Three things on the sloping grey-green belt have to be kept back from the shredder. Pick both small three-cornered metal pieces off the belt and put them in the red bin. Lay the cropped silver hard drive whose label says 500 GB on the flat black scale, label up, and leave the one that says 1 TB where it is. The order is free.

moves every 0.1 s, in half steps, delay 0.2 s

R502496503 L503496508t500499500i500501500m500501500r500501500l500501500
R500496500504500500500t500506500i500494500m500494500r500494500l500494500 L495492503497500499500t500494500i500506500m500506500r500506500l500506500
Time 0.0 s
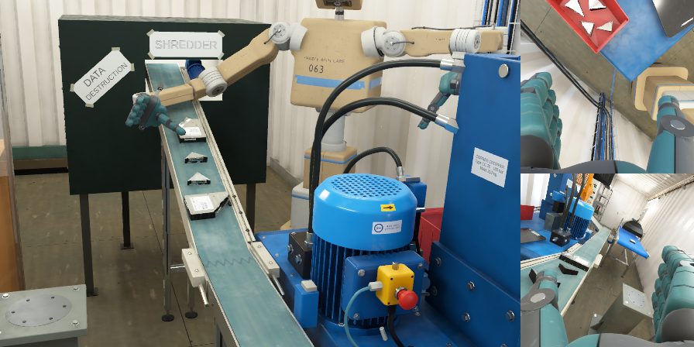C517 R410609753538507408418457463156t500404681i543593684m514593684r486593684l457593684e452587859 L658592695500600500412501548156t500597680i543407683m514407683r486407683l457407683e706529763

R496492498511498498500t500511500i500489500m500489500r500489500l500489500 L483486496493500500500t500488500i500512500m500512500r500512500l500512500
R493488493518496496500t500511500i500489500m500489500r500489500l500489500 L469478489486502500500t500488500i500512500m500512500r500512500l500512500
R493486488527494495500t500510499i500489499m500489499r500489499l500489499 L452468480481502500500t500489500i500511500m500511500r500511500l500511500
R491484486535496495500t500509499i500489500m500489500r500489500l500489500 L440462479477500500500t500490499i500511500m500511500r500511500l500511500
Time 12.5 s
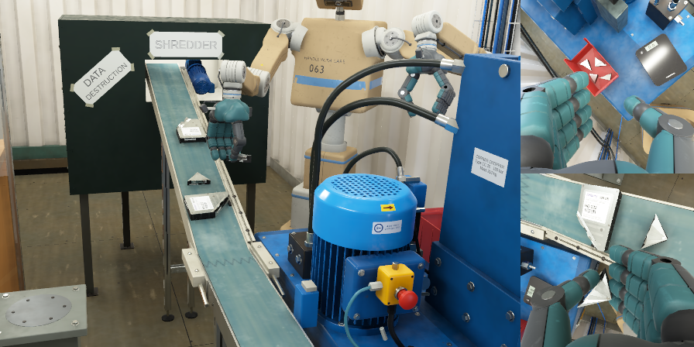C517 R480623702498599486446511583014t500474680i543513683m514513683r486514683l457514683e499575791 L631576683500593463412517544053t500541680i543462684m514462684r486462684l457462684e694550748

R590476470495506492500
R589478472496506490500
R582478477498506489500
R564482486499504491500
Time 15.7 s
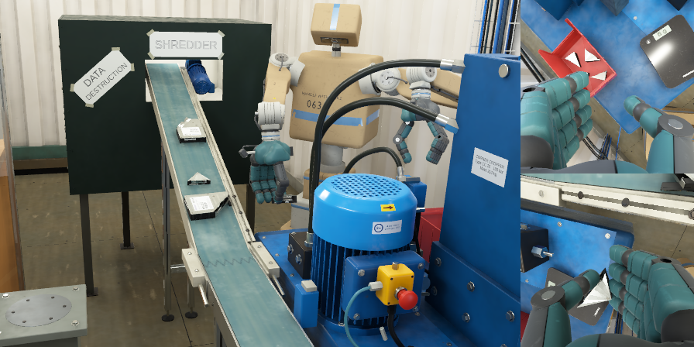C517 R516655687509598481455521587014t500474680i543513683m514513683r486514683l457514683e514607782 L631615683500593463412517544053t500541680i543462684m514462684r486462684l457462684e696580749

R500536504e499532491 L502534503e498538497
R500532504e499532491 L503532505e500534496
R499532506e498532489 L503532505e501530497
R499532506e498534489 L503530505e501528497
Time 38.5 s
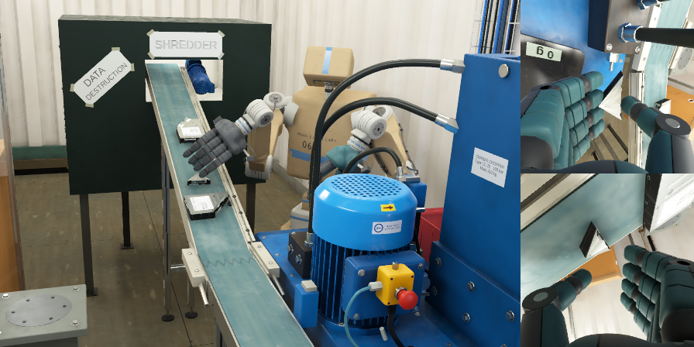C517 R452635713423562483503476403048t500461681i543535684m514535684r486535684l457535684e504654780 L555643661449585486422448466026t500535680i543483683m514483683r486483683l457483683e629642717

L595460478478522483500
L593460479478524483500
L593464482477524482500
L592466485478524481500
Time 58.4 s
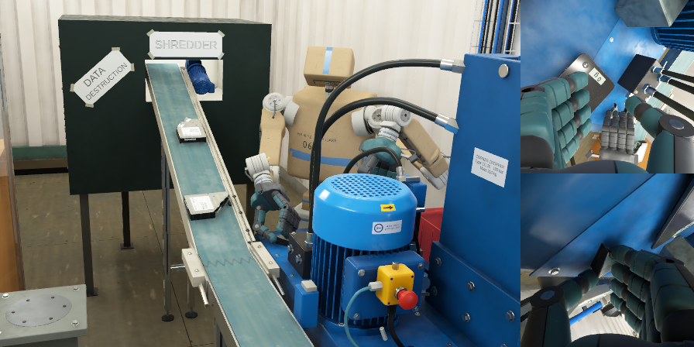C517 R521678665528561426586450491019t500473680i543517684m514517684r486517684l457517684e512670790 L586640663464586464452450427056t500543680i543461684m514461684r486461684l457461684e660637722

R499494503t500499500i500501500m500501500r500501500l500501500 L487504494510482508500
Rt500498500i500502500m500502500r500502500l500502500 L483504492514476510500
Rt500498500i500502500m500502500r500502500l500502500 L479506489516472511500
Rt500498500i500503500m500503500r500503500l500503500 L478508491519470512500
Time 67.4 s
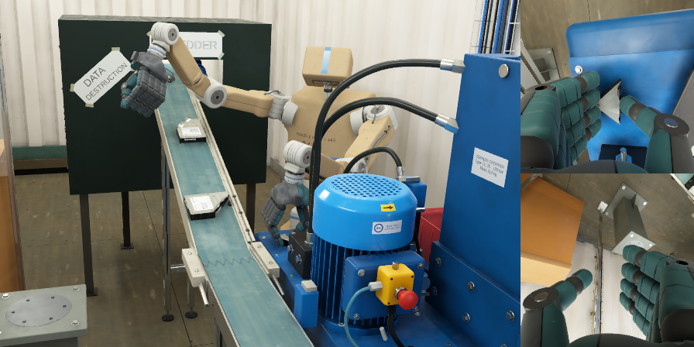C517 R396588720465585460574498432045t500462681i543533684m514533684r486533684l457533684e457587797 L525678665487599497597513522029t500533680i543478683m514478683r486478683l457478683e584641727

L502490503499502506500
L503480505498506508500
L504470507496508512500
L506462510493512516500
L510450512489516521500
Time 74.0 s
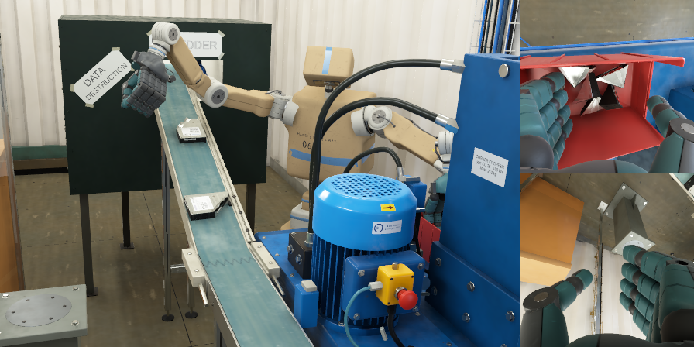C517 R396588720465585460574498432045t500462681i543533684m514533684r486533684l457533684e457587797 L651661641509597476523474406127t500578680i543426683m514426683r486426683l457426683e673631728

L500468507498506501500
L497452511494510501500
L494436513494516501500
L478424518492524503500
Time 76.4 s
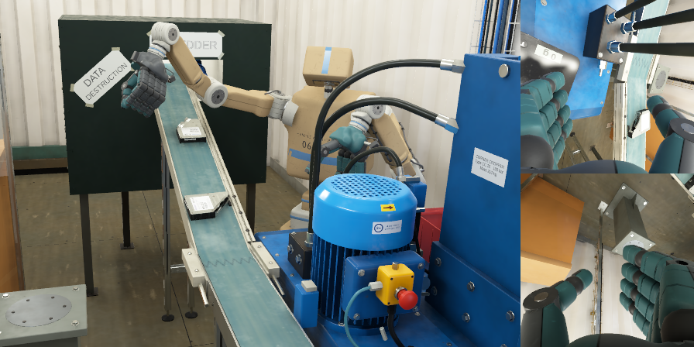C517 R396588720465585460574498432045t500462681i543533684m514533684r486533684l457533684e457586797 L553630664450579465431439460127t500578680i543426683m514426683r486426683l457426683e632641717

L396498516487530501500
L397498513487530499500
L397498513486532497500
L400498511483532496500
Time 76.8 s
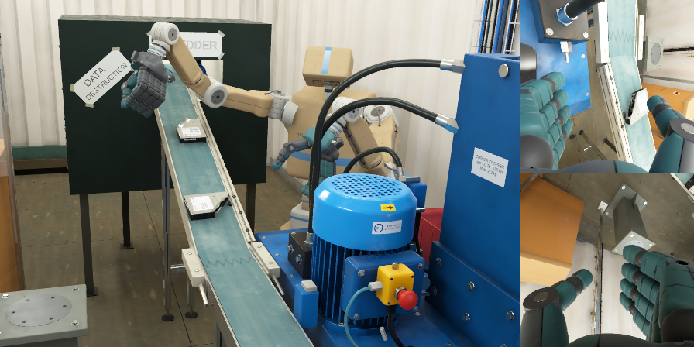C517 R396588720465585460574498432045t500462681i543533684m514533684r486533684l457533684e457586797 L532631668443576469425437481127t500578680i543426683m514426683r486426683l457426683e612645719

L404500506483532496500
L411500501485532495500
L416500501484532493500
L420502501482530495500
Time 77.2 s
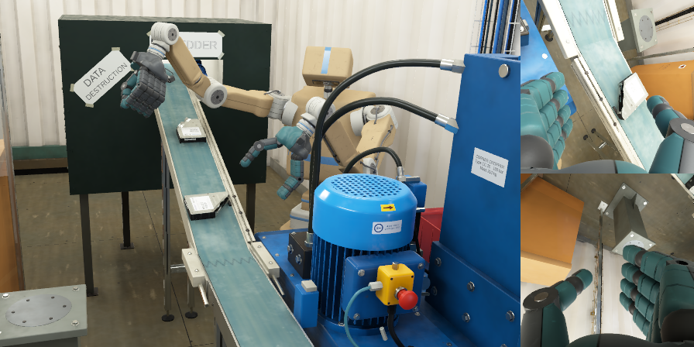C517 R396588720465585460574498432045t500462681i543533684m514533684r486533684l457533684e457587797 L509631670439576476421439508127t500578680i543426683m514426683r486426683l457426683e593641722

L426502499482530495500
L432504500480530494500
L436504500478528495500
L440506502478528495500
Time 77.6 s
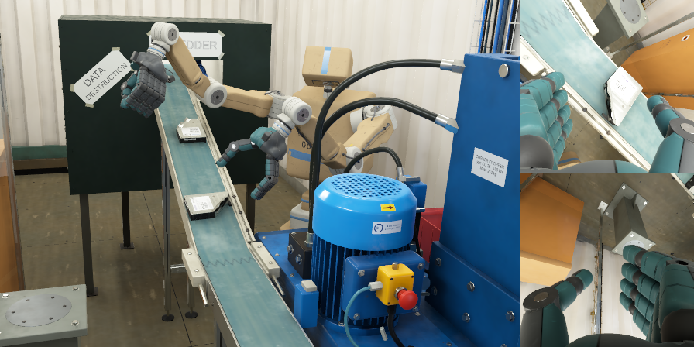C517 R396588720465585460574498432045t500462681i543533684m514533684r486533684l457533684e457587797 L490632670438577483423446535127t500578680i543426683m514426683r486426683l457426683e580632726

L446506504478526495500
L450508503475526494500
L454510505473526495500
L458512508475524497500
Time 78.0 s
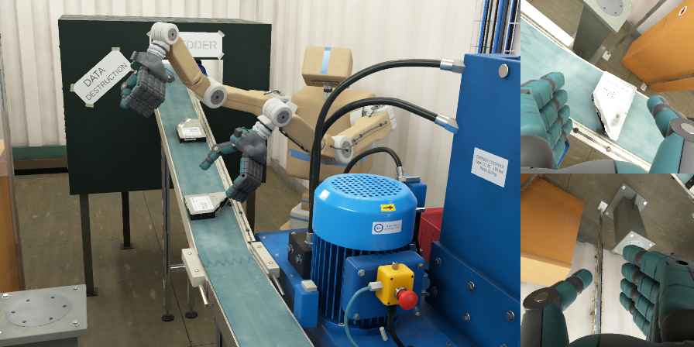C517 R396588720465585460574498432045t500462681i543533684m514533684r486533684l457533684e457587797 L475634670439578484432458560127t500578680i543426683m514426683r486426683l457426683e571623730

L460514508475522497500
L465516508473522495500
L470520509473522495500
L479518508479518497500
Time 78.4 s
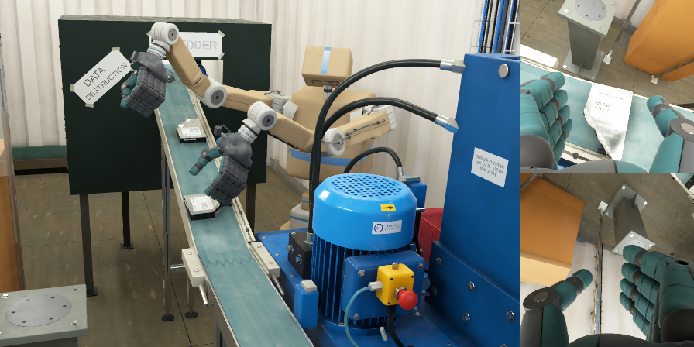C517 R396588720465585460574498432045t500462681i543533684m514533684r486533684l457533684e457587796 L463638672439577481446477581127t500578680i543426683m514426683r486426683l457426683e564618734

L490516506485512498500
L496510505490508499500
L499508506493506500500
hold
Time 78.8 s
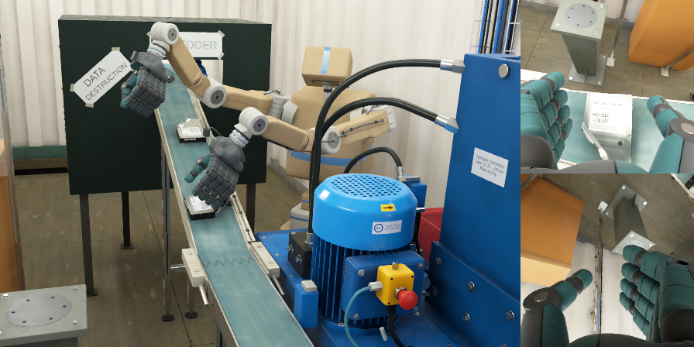C517 R396588720465585460574498432045t500462681i543533684m514533684r486533684l457533684e457586796 L457643673439576478457491590127t500578680i543426683m514426683r486426683l457426683e561617737

hold
hold
L509500504500498500500t500498500i500501500m500501500r500501500l500501500
L508502502t500495501i500502501m500502501r500502501l500502501
L508504502500498500500t500499500i500501500m500501500r500501500l500501500
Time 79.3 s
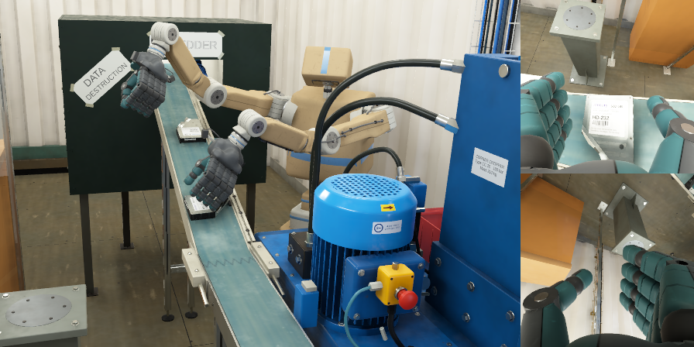C517 R396588720465585460574498432045t500462681i543533684m514533684r486533684l457533684e457586796 L456644673438575478459493591127t500578680i543426683m514426683r486426683l457426683e560617738

L509504499499496498500t500496500i500502500m500502500r500502500l500502500
L508508502t500499500i500499500m500499500r500499500l500499500
L508508505500498500500t500496500i500501500m500501500r500501500l500501500
L509508506t500501500
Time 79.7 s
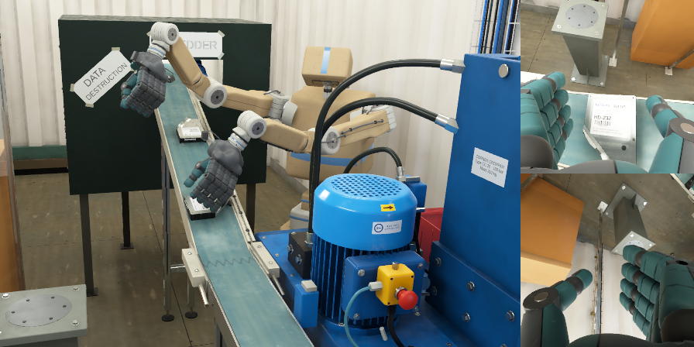C517 R396588720465585460574498432045t500462681i543533684m514533684r486533684l457533684e457586796 L456645672439576477457493590123t500576681i543427684m514427684r486427684l457427684e560617738

L509508506500498500500i500501500m500501500r500501500l500501500
L507508507
L505506508
L506506510
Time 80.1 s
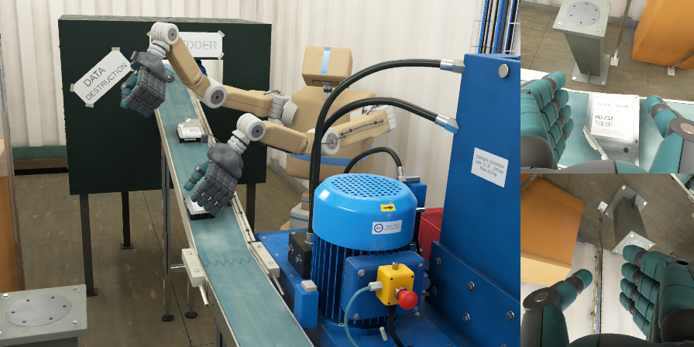C517 R396588720465585460574498432045t500462681i543533684m514533684r486533684l457533684e457586796 L457648671440576476455494589121t500574681i543428684m514428684r486428684l457428684e560618738

L506508510
L506508510
L506506510
L506506510
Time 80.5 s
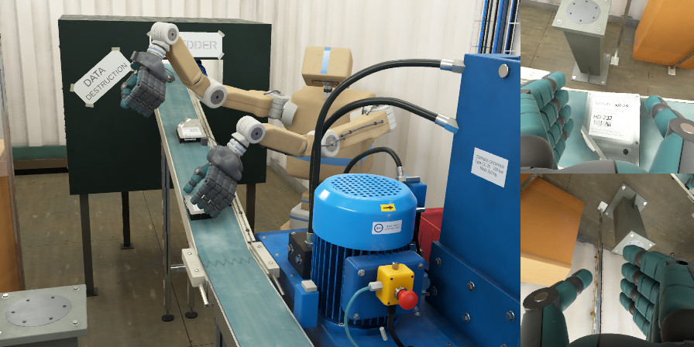C517 R396588720465585460574498432045t500462681i543533684m514533684r486533684l457533684e457586796 L456650672440576475455494589122t500575681i543428684m514428684r486428684l457428684e560620739

L505508508
L505508508
L505508508
L505506508
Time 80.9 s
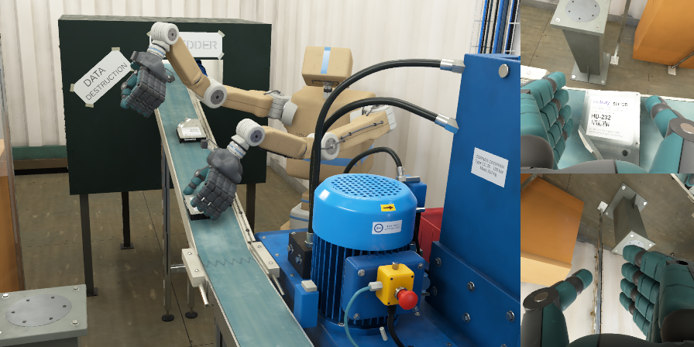C517 R396588720465585460574498432045t500462681i543533684m514533684r486533684l457533684e457586796 L456652673440576475455494589122t500575681i543428684m514428684r486428684l457428684e560623739

R507496503 L509494504
L508494505
hold
hold
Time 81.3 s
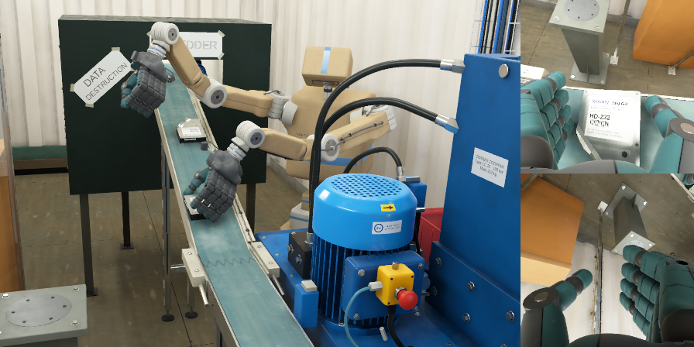C517 R396588720465585460574498432045t500462681i543533684m514533684r486533684l457533684e457586796 L456654673440576476455493589122t500575681i543428684m514428684r486428684l457428684e560624739

hold
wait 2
Lt500496500i500505500m500505500r500505500l500505500
L508494505
L506496506t500496500
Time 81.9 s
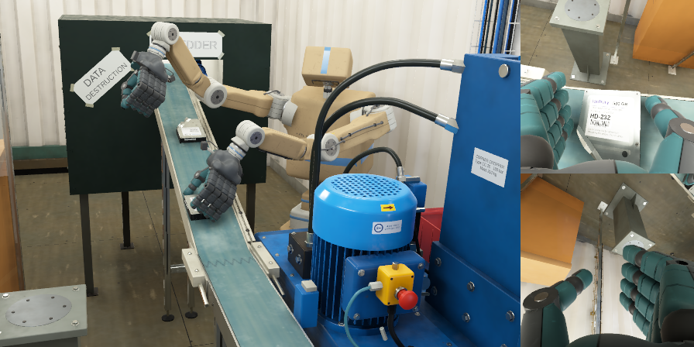C517 R396588720465585460574498432045t500462681i543533684m514533684r486533684l457533684e457586796 L456653673440576475455494589122t500575681i543428684m514428684r486428684l457428684e560624739

Lt500496500i500505500m500505500r500505500l500505500
Lt500496500i500505500m500505500r500505500l500505500
Lt500496500i500505500m500505500r500505500l500505500
Lt500495500i500505500m500505500r500505500l500505500
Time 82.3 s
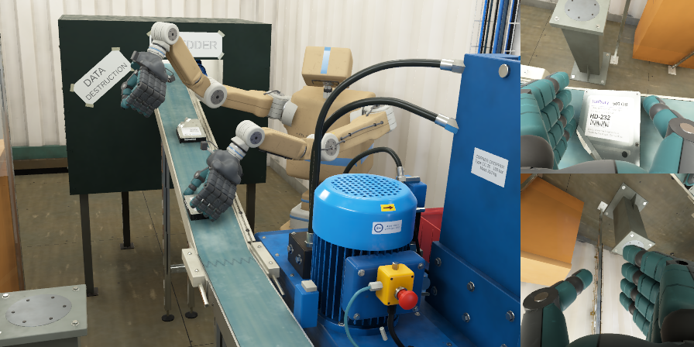C517 R396588720465585460574498432045t500462681i543533684m514533684r486533684l457533684e457586796 L456653673440576475455494589113t500572681i543433684m514433684r486433684l457433684e560623740

Li500505500m500505500r500505500l500505500
Lt500495500i500505500m500505500r500505500l500505500
Lt500495500i500505500m500505500r500505500l500505500
Lt500501500i500505500m500505500r500505500l500505500
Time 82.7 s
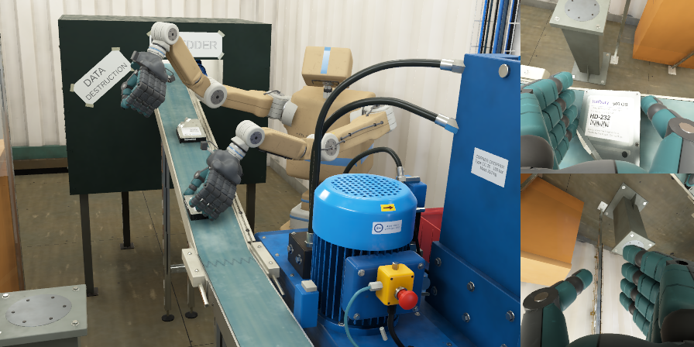C517 R396588720465585460574498432045t500462681i543533684m514533684r486533684l457533684e457586796 L456653673440576475455494589103t500568680i543439684m514439684r486439684l457439684e560623740

Lt500501500i500505500m500505500r500505500l500499500
Li500505500m500505500r500505500l500499500
Li500505500m500505500r500505500
hold
Li500505500m500505500r500505500
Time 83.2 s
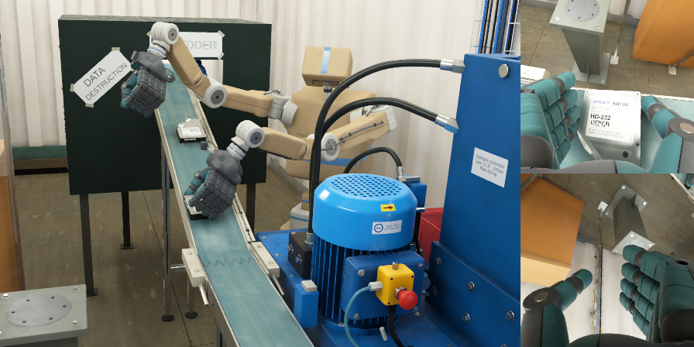C517 R396588720465585460574498432045t500462681i543533684m514533684r486533684l457533684e457586796 L456653673440576475455494589099t500568680i543443684m514443684r486443684l457443684e560623739

hold
hold
Li500505500m500505500r500505500
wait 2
Lt500496501i500501500m500501500r500501500l500501500
Lt500488501i500505500m500505500r500505500l500504500
Lt500480500i500508499m500508499r500508499l500508499
Lt500479500l500509500
Lt500479499i500509499m500509499r500509499l500510499
L507496507i500509500m500509500r500509500
hold
Ll500509500
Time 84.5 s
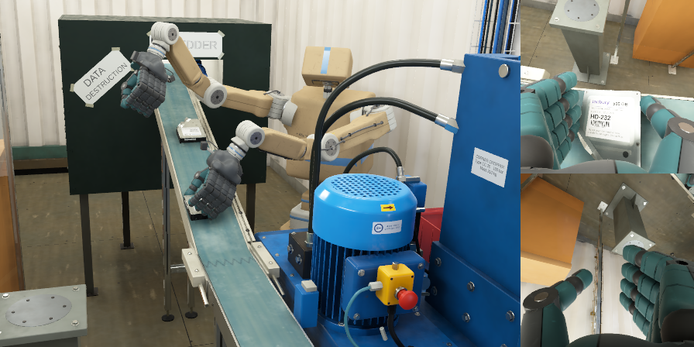C517 R396588720465585460574498432045t500462681i543533684m514533684r486533684l457533684e457586796 L456653673440576475456494590095t500565680i543445683m514445683r486445683l457445683e560624739

hold
L510488505
L511480503
L513466499
L516456499
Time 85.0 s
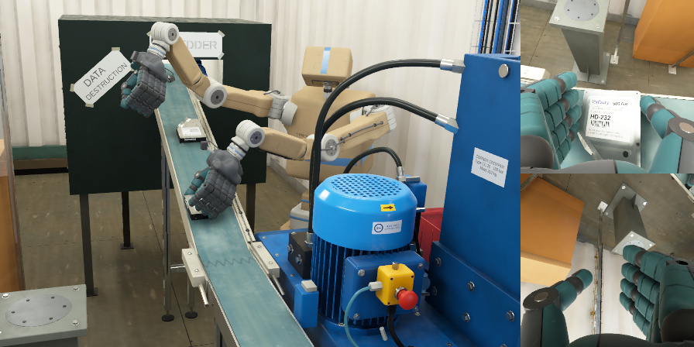C517 R396588720465585460574498432045t500462681i543533684m514533684r486533684l457533684e457586796 L456653673440576476456494589095t500565680i543445684m514445684r486445684l457445684e560624739

L514458500
L511470503
L509482504502500499500
L510492505
